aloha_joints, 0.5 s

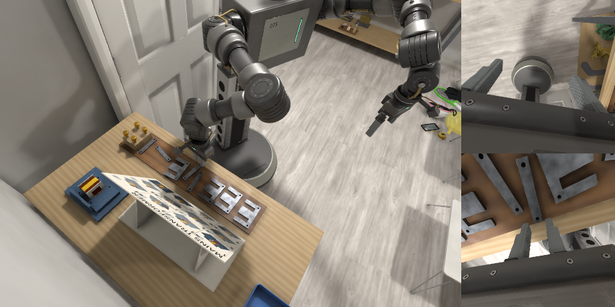R joints 98 7 121 134 61 -15 30, 285 -463 46, 0 0 -100, -96 -27 0, 25. L joints 118 -2 -120 63 -75 39 152, 611 71 279, 0 0 -100, 0 -100 0, 110. Torso joints 744. Base. Camera 785 -710 901, -45 36 -82, 54 84 7
[2.063, -0.038, -2.103, 1.098, -1.314, 0.683, 2.662, 1.00, 1.714, 0.125, 2.103, 2.335, 1.063, -0.258, 0.519, 0.23, 0.744, 0.000, 0.000, 0.000]

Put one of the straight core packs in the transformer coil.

[2.064, -0.039, -2.103, 1.097, -1.315, 0.685, 2.660, 1.00, 1.670, 0.128, 2.126, 2.303, 1.068, -0.288, 0.542, 0.23, 0.744, 0.000, 0.000, 0.000]
